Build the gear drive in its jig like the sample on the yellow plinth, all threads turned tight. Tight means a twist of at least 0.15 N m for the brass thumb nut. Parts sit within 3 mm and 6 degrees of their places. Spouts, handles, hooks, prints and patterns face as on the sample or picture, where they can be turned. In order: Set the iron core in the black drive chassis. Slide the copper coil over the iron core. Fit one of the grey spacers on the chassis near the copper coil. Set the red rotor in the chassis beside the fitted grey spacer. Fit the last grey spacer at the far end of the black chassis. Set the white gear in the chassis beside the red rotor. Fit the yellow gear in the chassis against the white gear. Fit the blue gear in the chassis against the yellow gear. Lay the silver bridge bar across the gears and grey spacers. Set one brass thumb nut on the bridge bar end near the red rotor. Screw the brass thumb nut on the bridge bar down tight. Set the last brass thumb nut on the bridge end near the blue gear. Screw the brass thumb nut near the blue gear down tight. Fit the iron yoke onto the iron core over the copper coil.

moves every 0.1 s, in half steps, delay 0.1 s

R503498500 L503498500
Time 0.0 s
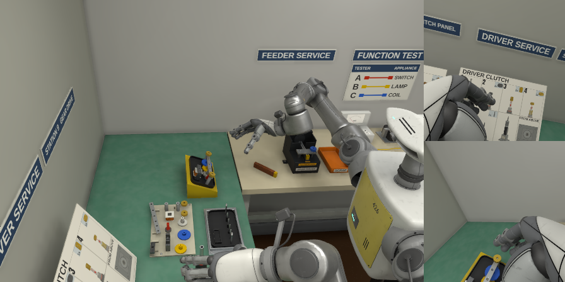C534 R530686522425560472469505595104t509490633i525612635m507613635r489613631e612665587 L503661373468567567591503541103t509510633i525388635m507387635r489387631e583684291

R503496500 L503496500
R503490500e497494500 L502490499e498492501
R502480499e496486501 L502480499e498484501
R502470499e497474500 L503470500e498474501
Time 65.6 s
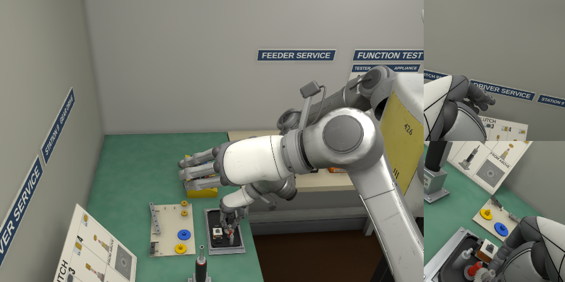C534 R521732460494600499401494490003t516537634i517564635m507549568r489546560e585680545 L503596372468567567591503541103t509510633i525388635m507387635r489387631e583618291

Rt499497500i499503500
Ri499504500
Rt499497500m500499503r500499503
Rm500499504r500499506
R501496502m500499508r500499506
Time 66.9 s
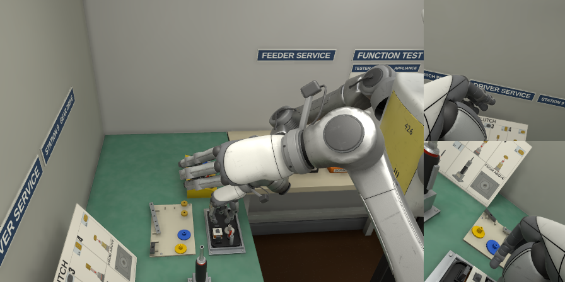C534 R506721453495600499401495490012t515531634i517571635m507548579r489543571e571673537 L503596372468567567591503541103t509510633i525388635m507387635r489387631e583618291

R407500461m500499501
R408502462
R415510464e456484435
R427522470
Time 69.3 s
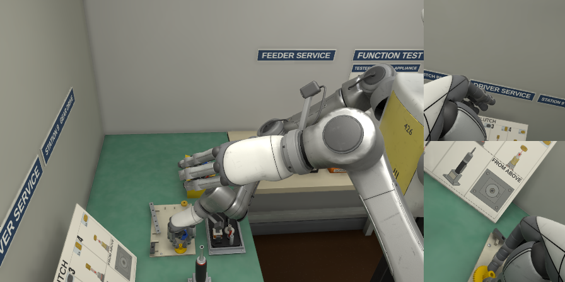C534 R480737442494600499401494490001t516537634i517562636m506547581r489543571e562675516 L503596372468567567591503541103t509510633i525388635m507387635r489387631e583618291

Rt501508497i501492496m501500496r500500497
R501494502t501509497i501493497
R501486502t501509498i501493498m500500496r500500497
R501472502t501508498m500500497r500500497e488484505
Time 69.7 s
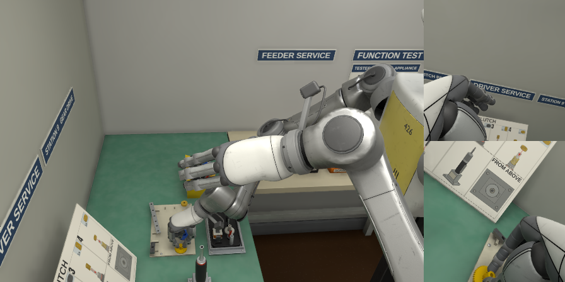C534 R480736442494600499401494490000t517538634i517561635m507547577r489543568e562674516 L503596372468567567591503541103t509510633i525388635m507387635r489387631e583618291

R501464502t500507498m500500497r500500497
R503468503t500507498m500500497r500500497
R503482503
R503492500t500507498m500500497r500501497
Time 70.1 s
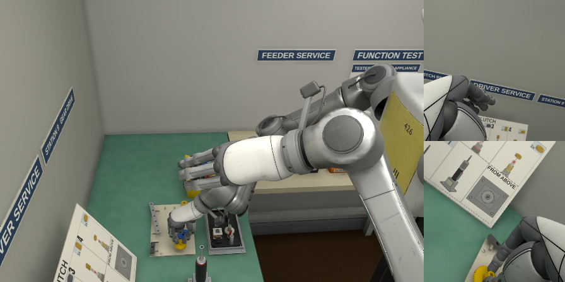C534 R480730442494600499401494490000t517538634i517561635m507547573r489543565e560672518 L503596372468567567591503541103t509510633i525388635m507387635r489387631e583618291

hold
Rm500500497r500501497
hold
R503496503m500501497r500501499
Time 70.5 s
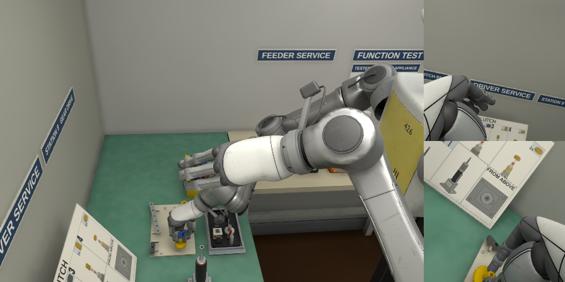C534 R480730442494600499401494490000t517538634i517561635m507547570r489545561e560672518 L503596372468567567591503541103t509510633i525388635m507387635r489387631e583618291

R503484503
R507470505r500502499
R524454516
R550446531
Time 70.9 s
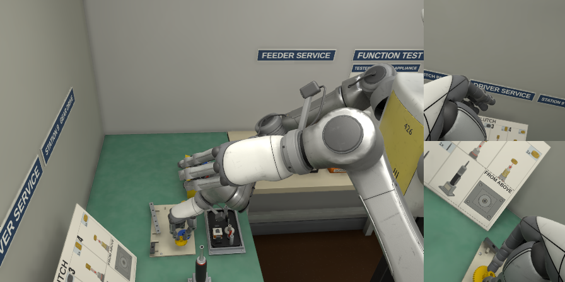C534 R482725443494600499401494490000t517538634i517561635m507548568r489546560e560671521 L503596372468567567591503541103t509510633i525388635m507387635r489387631e583618291

R574460547e526496567
R592480556e540504576
R598494561e550508575
R600498560e556510573
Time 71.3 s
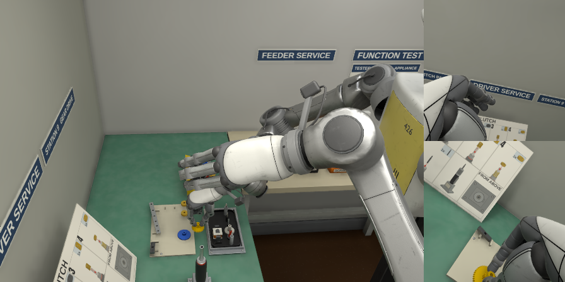C534 R499719453494600499401493490000t517538634i517561635m507548568r489547560e569671536 L503596372468567567591503541103t509510633i525388635m507387635r489387631e583618291

R597502559e561508569
R592506556e561506563
R574512545e551504548
R553518531
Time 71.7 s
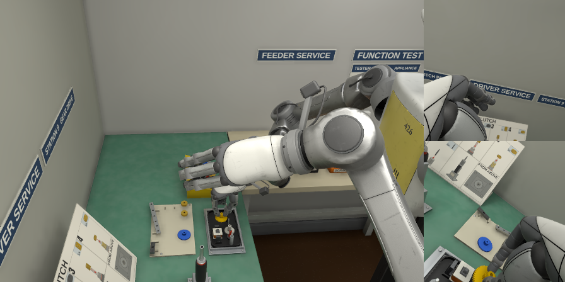C534 R518721465494600499401494490000t517538634i517561635m507548568r489547560e581673549 L503595372468567567591503541103t509510633i525388635m507387635r489387631e583618291

R527516516
R509510508
hold
R503502500
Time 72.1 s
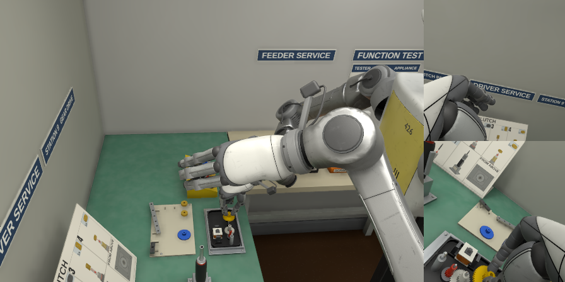C534 R520723466494600499401494490000t517538634i517561635m507548568r489547560e584674551 L503596372468567567591503541103t509510633i525388635m507387635r489387631e583618291

hold
hold
hold
R501500502502500499500
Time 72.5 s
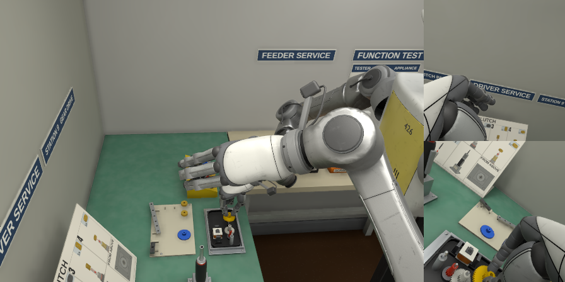C534 R521723466494600499401494490000t517538634i517561635m507548568r489547560e584674551 L503596372468567567591503541103t509510633i525388635m507387635r489387631e583618291

R501504502
R501506502
R501506502
R503506503
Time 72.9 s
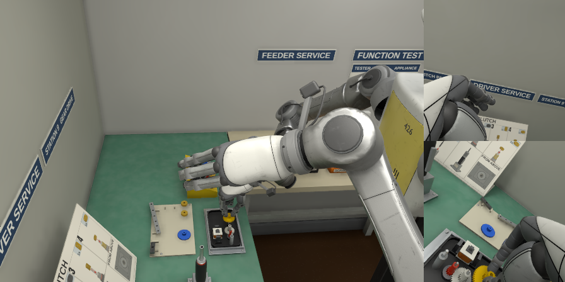C534 R520724466495600500401495490000t517538634i517561635m507548568r489547560e584674551 L503596372468567567591503541103t509510633i525388635m507387635r489387631e583618291

R504506502
R503506500
R501506502
R501506502
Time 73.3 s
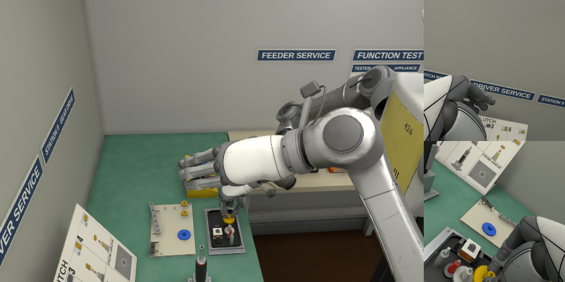C534 R520726466495600500401495490000t517538634i517561635m507548568r489547560e585675550 L503596372468567567591503541103t509510633i525388635m507387635r489387631e583618291

hold
hold
hold
R501510502
R501522502
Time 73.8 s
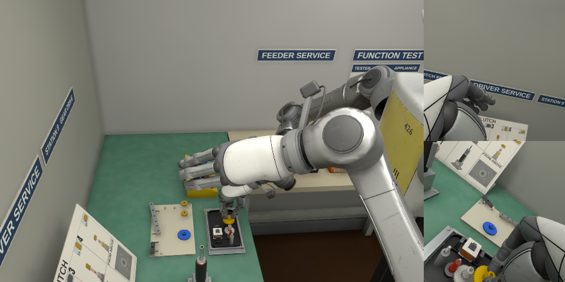C534 R520727466495600500401495490000t517538634i517561635m507548568r489547560e585675550 L503596372468567567591503541103t509510633i525388635m507387635r489387631e583618291

R503526500
R503520500t501506498i501495498
Rt500502499i500498499
Rt500499500i500501500
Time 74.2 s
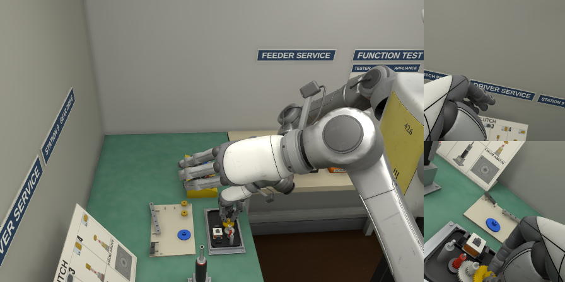C534 R520731466495600500401495490000t517538634i517561635m507548568r489547560e587677549 L503596372468567567591503541103t509510633i525388635m507387635r489387631e583618291

hold
Rt500499500i500501500
Rt500499500i500501500
Rt499497500i499503500
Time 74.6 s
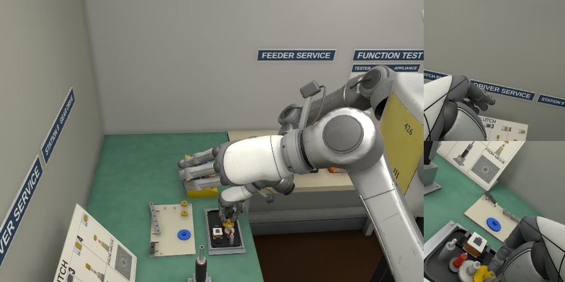C534 R520731466495600500401495490003t516536634i517562635m507548568r489547560e587677549 L503596372468567567591503541103t509510633i525388635m507387635r489387631e583618291

Rt499495500i499507500m500499503r500499503
Rm500497505r500499505
Rm500499507r500499506
Rr500499506
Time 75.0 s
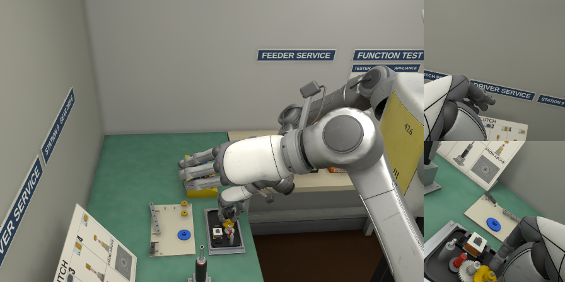C534 R520731466495600500401495490009t515532634i517569635m507546572r489546564e587677549 L503596372468567567591503541103t509510633i525388635m507387635r489387631e583618291

R503490503m500500503r500499505
R503480503m500500502r500498504
R501464502m500500502r500499503e485482507
R502452499m499500502e480478507
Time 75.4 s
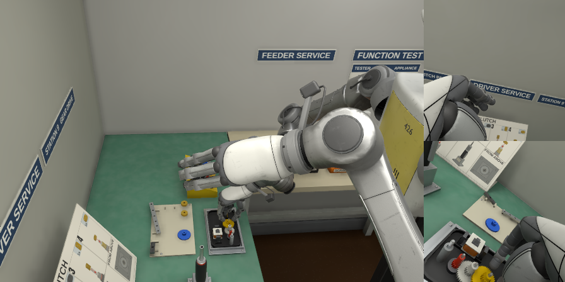C534 R521729466495600500401495490010t515531634i516570635m507546576r489544570e586676550 L503596372468567567591503541103t509510633i525388635m507387635r489387631e583618291

R501458502m499500502
R501470502m500500502
Rm500501502
R501494502m500501502
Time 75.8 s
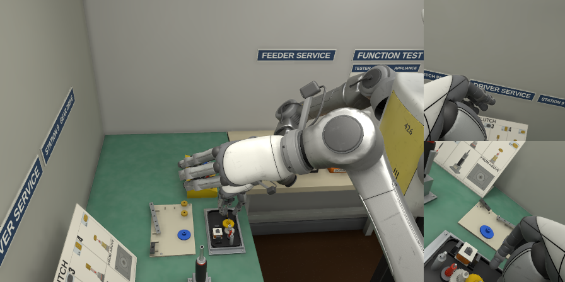C534 R520721466495600500401495490010t515531634i516570635m507546578r489544571e584673551 L503596372468567567591503541103t509510633i525388635m507387635r489387631e583618291

hold
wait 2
Rt499496501i499506501
Rt497484503i499520503
Rt495469501i499533501
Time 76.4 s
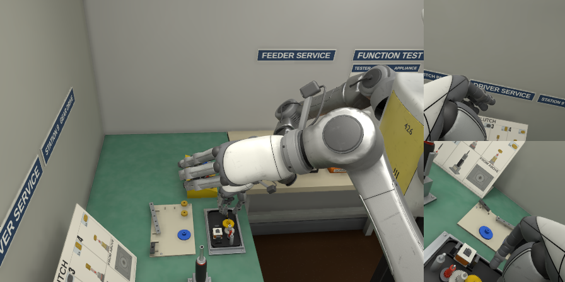C534 R520721466495600500401495490015t515529635i516573636m507547580r489544571e583673551 L503596372468567567591503541103t509510633i525388635m507387635r489387631e583618291

Rt494465498i500532498
Rt496474496i501522496
Rt498487497
hold
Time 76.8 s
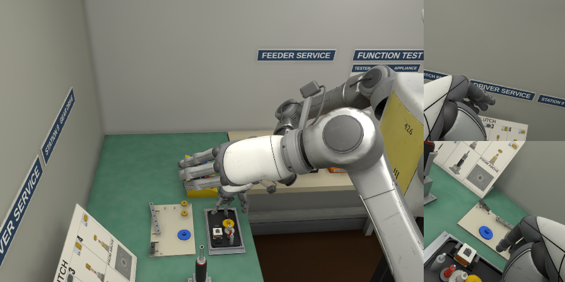C534 R520721466495600500401495490072t509491633i516611635m507547580r489544571e583673551 L503596372468567567591503541103t509510633i525388635m507387635r489387631e583618291

hold
R492500499t501504501i500498501
R481500496t501507501i500495501
R469500495t502510501i500492501
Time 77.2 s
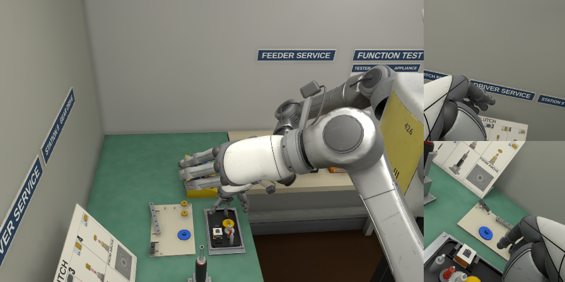C534 R518721466495600500401495490068t509494634i516609635m507547580r489544571e582673550 L503596372468567567591503541103t509510633i525388635m507387635r489387631e583618291

R465500493t502510500i500491500
R464502494t502510500i500490500
R465502493499500498500t502509497i500490498
R465500493t502509494i500490495e473490484
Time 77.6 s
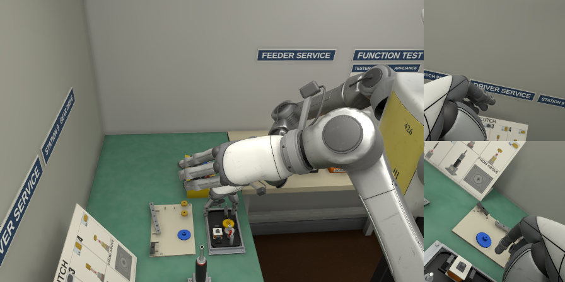C534 R511722464496600500401496490048t511507634i516596635m507547580r489544571e578672547 L503596372468567567591503541103t509510633i525388635m507387635r489387631e583618291

R465500493t503510491i500490492e473490484
R465502493t503510491i500490490
R465500493t502510494i500490493
R464500494500500500500t502509497i501490497
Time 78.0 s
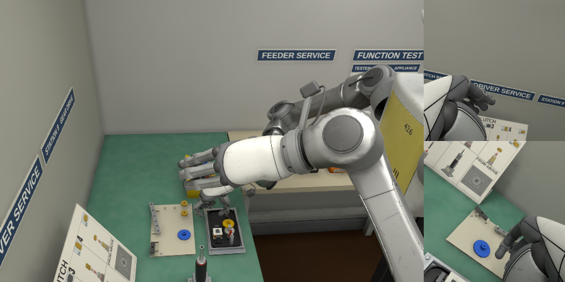C534 R503723462496600499401496490028t515520623i517582624m507547580r489544571e573671543 L503596372468567567591503541103t509510633i525388635m507387635r489387631e583618291

R464500494i501490499
R465502493i501495500
R465504493t500502500i500495500
R464504494500500500500t500503500i500497500
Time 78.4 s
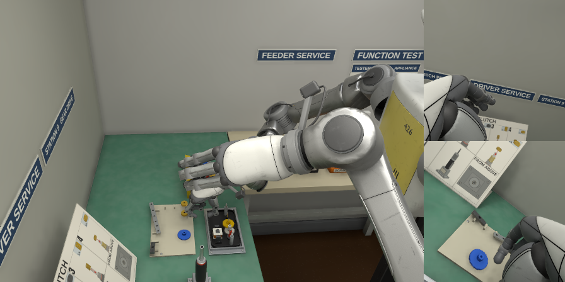C534 R494724460497600500401497489017t516526622i518572624m507547580r489544571e569670539 L503596372468567567591503541103t509510633i525388635m507387635r489387631e583618291

R464506494t500503500e478490477
R453512490t500501500e473490468
R446522488t500503499i501496499m500500499r500500499e472496461
R461540491t500501500i500499500m500500501r500499500
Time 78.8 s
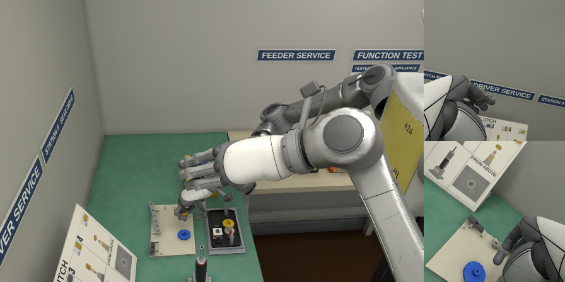C534 R485727458497600500401497489014t516528622i518570624m507547580r489544571e564669533 L503596372468567567591503541103t509510633i525388635m507387635r489387631e583618291

R482548497t500502500i500499500m500500501
R496538501i499502500m500500501r500500501
R503520503t500501500i500501500
Rt500501500
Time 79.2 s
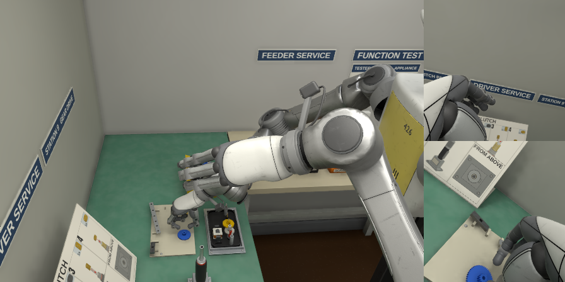C534 R482734458497600500401497489012t516530622i518571624m507547580r489543572e565672530 L503596372468567567591503541103t509510633i525388635m507387635r489387631e583618291

R501500502500500500500
R501498502
hold
R503500503
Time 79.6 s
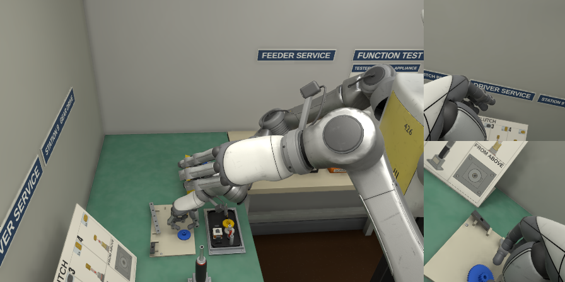C534 R482735458497600500401497489012t516531622i518571624m507547580r489543572e565672529 L503596372468567567591503541103t509510633i525388635m507387635r489387631e583618291

R503506503
R503514500
R503520500
R501522502t500501500i500498500
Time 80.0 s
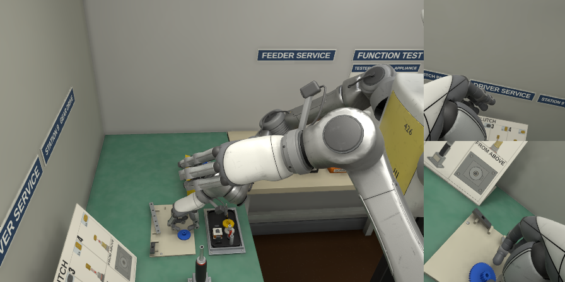C534 R482738458497600500401497489012t516531622i518571624m507547580r489543572e565673528 L503596372468567567591503541103t509510633i525388635m507387635r489387631e583618291

R503520503t501505500i500495500
R503514503
Rt501505500i501495500
R503500500t501505500i501495500
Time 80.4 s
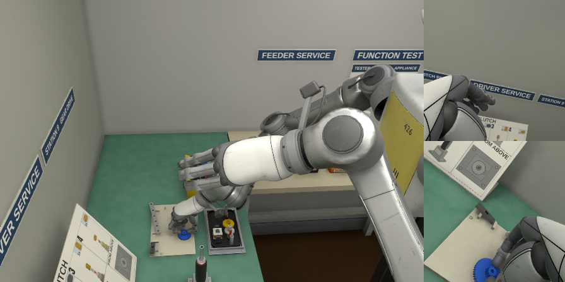C534 R482741458497600500401497489005t517535622i518566623m507547580r489543572e566674527 L503596372468567567591503541103t509510633i525388635m507387635r489387631e583618291

hold
Rt500499500i500495500
Ri500496500
Rt500502500i500499500r500500499
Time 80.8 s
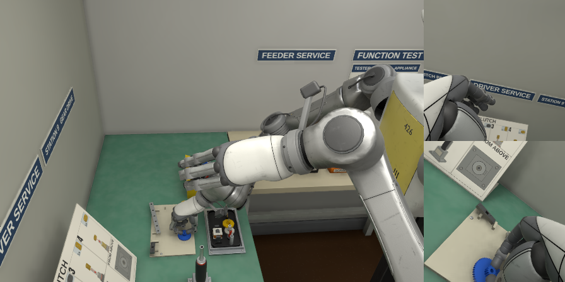C534 R482740458497600500401497489002t517536622i519561623m507547580r489543572e566674527 L503596372468567567591503541103t509510633i525388635m507387635r489387631e583618291

Rt501507498i500499498m500500497r500500497
Rt501508498i500499499
R501496502i500497498m500500496r500500497
R501492502t500503499i500497499m500500497r500500497
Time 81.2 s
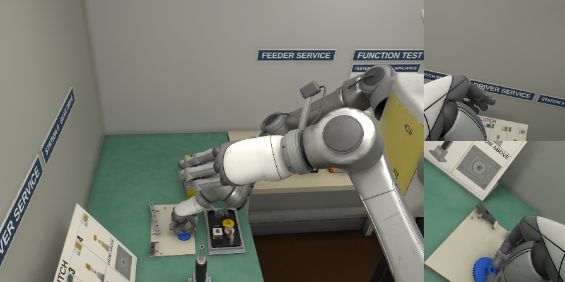C534 R482741458497600500401497489000t518539622i519562623m507547577r489543569e566674527 L503596372468567567591503541103t509510633i525388635m507387635r489387631e583618291

R501488502t500502500i500498500m500500497r500500497
R501486502m500500497r500501497
R501476502
R503470503i501497498e488484508
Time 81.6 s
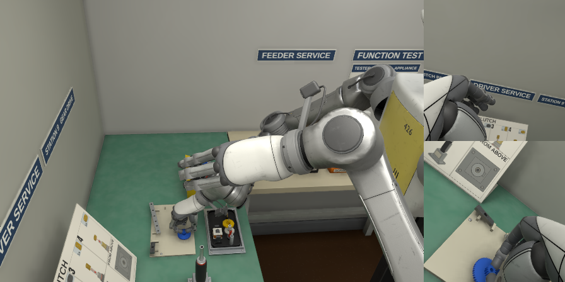C534 R482738458497600500401497489000t518539622i519562624m507547573r489544565e566673528 L503596372468567567591503541103t509510633i525388635m507387635r489387631e583618291

R503474503
R501482502
hold
hold
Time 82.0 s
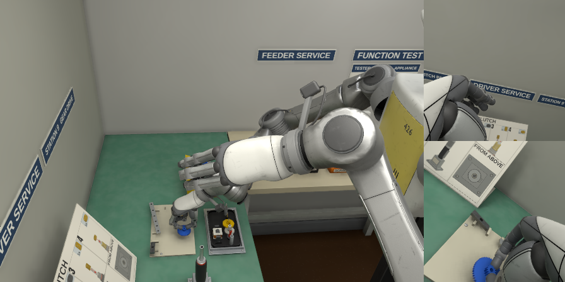C534 R482734458497600500401497489000t518539622i519562623m507547573r489545565e564671530 L503596372468567567591503541103t509510633i525388635m507387635r489387631e583618291

hold
R504486502
R505472503
R522454510
R544446521499500498500
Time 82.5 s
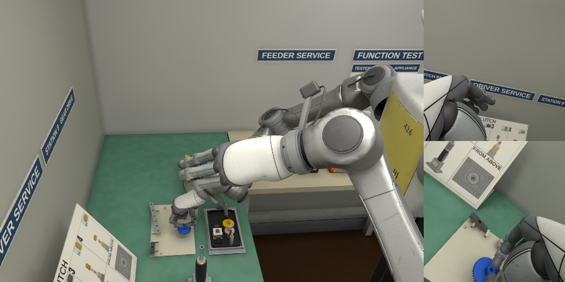C534 R483729458497600500401497489000t518539622i519562623m507547573r489545565e565670532 L503596372468567567591503541103t509510633i525388635m507387635r489387631e583618291

R568458534e528488558
R587478541499500498500e543496566
R598492545t500504499e554502567
R600498547497500497500i500496499e560506562
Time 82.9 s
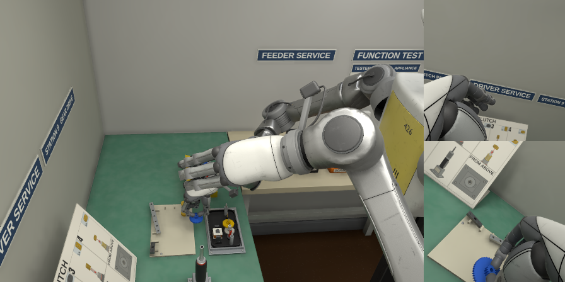C534 R497723465497600499401497490000t518539622i519562623m507547573r489545565e573669545 L503596372468567567591503541103t509510633i525388635m507387635r489387631e583618291

R596504545t500505498m500501499r500501499e562504558
R590510542t500505498m500501498r500501498e559502552
R570514533t500505498i501495498m500501498
R545518522500500497500t500504499m500500498
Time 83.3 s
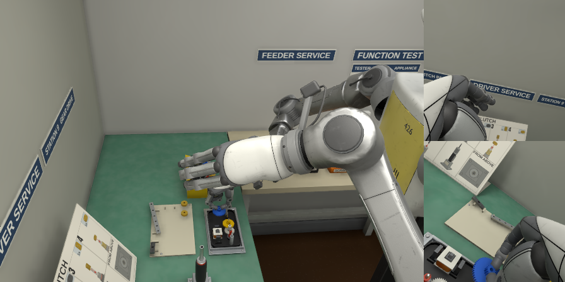C534 R517724474498600498401498490000t518540622i519562624m507548571r489545563e586670556 L503595372468567567591503541103t509510633i525388635m507387635r489387631e583618291

R522516510t500503499i501496498
R508510504499500498500t499502499i500497499m500500501
Rt499502499r500500501
Rt499503499m500500502r500499502
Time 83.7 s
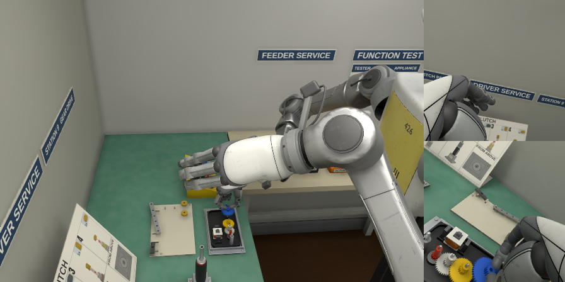C534 R520727475499600497401499490000t518539622i519562624m507548571r489545563e588671557 L503596372468567567591503541103t509510633i525388635m507387635r489387631e583618291

Rt500503500
hold
hold
R501500502498500507500
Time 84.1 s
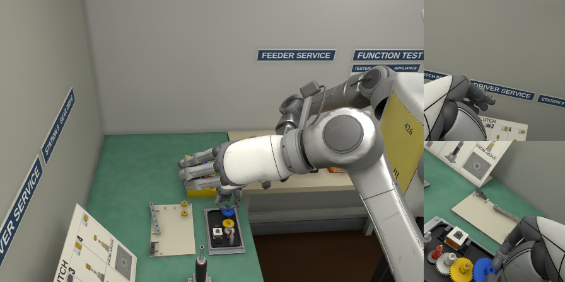C534 R520727475499600497401499490000t518539623i519562624m507548572r489545565e588671557 L503596372468567567591503541103t509510633i525388635m507387635r489387631e583618291

R501502502496500514500
R503504503496500511500
R504506502
R503506500
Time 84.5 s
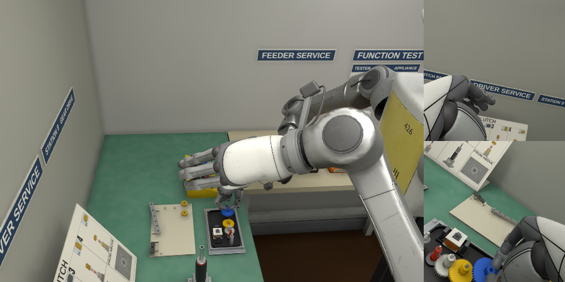C534 R519727475493600495401492490000t518539623i519562624m507548572r489545565e592673558 L503596372468567567591503541103t509510633i525388635m507387635r489387631e583618291

R502506499t500503499m500500501
R500506500
R501506502t499503499
R504506502t499503499
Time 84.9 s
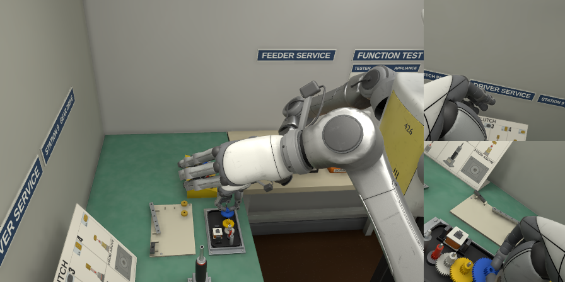C534 R519729475493600495401492490000t518539623i519562624m507548573r489545565e592673557 L503596372468567567591503541103t509510633i525388635m507387635r489387631e583618291

R503504500t499503499
R501502502t499503499
Rt499503499
Rt499503499
